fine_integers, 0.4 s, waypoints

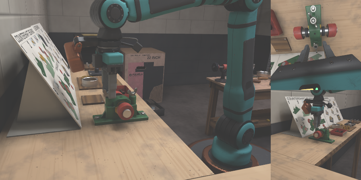R 660 224 96, 0 0 -100, -28 96 0, 46. Camera 691 877 310, -16 -94 -30, -99 16 3
66000,22401,9646,4484,-31082,48,4558

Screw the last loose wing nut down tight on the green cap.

66141,22329,10560,4474,-31094,41,4564
